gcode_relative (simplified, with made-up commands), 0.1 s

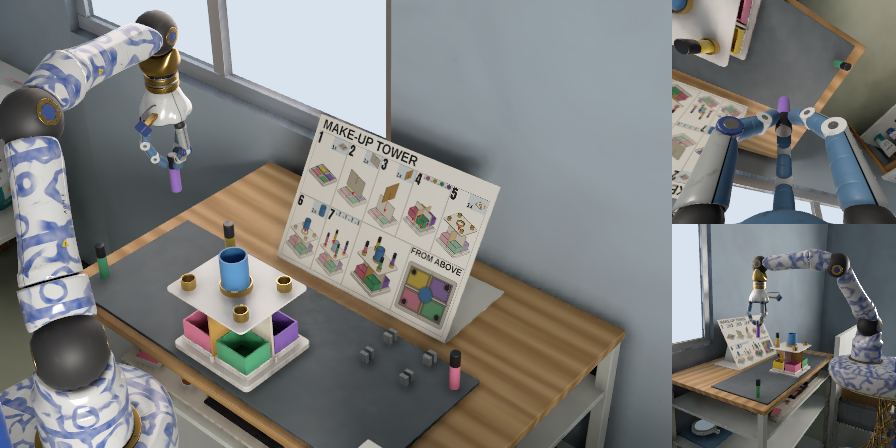R 556 157 1089, 1 1 -100, 34 94 1, 13, tips 0 -14 146, 12 7 146, -14 8 146. Base. Camera -797 -888 2119, 72 38 -58, 45 -89 -3

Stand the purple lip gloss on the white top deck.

G91 G1 X-7.7 Y-25.5 Z6.6 A0.0 B0.0 C0.0 S0.0
